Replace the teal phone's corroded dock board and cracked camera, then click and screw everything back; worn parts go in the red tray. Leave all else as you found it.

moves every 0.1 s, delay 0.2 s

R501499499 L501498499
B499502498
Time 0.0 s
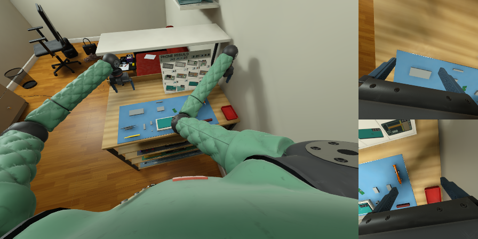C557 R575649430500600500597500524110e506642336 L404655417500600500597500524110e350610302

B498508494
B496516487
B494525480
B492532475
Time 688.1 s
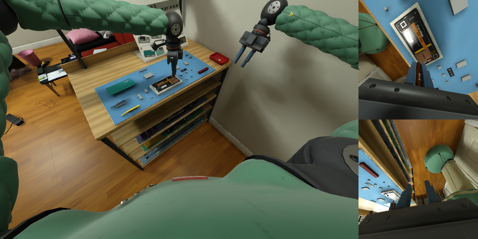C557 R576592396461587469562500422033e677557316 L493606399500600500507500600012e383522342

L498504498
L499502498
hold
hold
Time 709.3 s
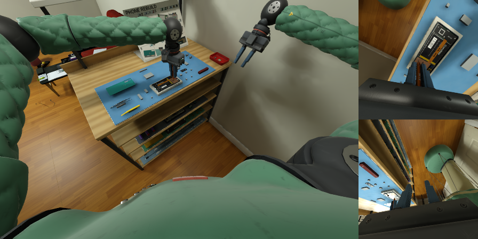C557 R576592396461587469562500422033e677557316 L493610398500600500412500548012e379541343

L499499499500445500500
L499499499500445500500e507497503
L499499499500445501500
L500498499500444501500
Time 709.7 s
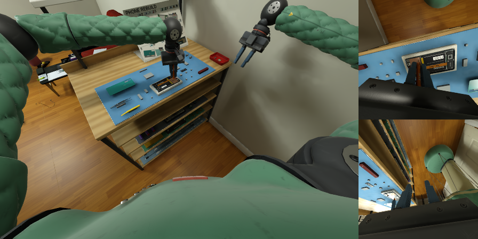C557 R576592396461587469562500422033e677557316 L492610399500600500405500469012e379539343

L500498499500445500500e506499503
L499498499500446500500
L499498498500446500500e507496503
L499499498500444500500
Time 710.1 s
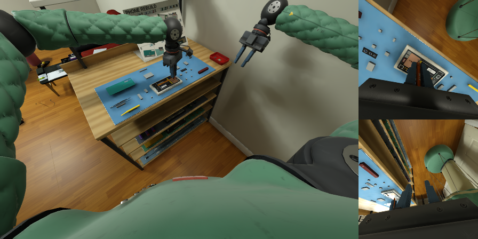C557 R576592396461587469562500422033e677557316 L492610399500600499458499409012e380537343

L500498499500445500500
L500498499500445500500e506500503
L500498499500445500500
L499498499500445501500e506494502
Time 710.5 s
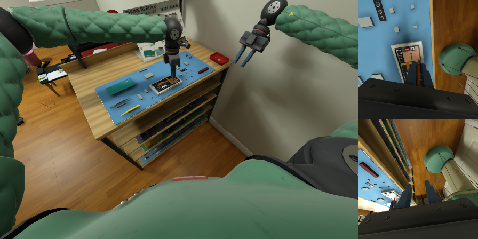C557 R576592396461587469562500422033e677557316 L493610399500600499539499408012e380535343

L499499498500444501500
L500498499500445500500e506495502
L499499499500444500500
L499498499500445500500e506495502
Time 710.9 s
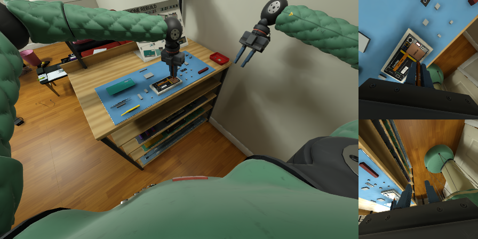C557 R576592396461587469562500422033e677557316 L493610398500600499594500466012e381531343

L499498499500446500500
L499498499500444500500
L499499498500444500500e507494502
L499499498501445500500
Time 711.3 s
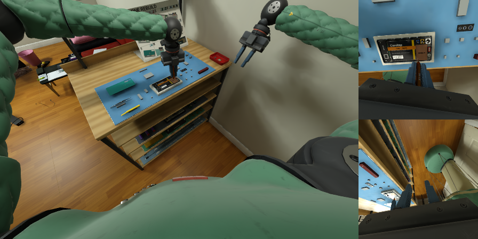C557 R576592396461587469562500422033e677557316 L492610399500600499589500546012e382527342

L500498499501444501500
L500498499500445500500e509494503
L499498499500448500500
L499498499500464500500
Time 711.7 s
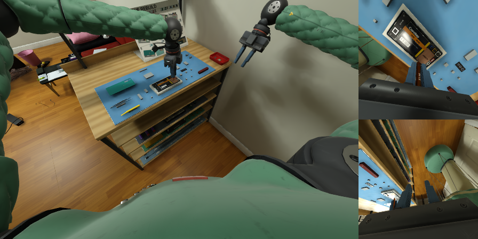C557 R576591396461587469562500422033e677557316 L493610398500600500525500597012e383523342

L499499499500483500500
L499499499500493500500
hold
hold
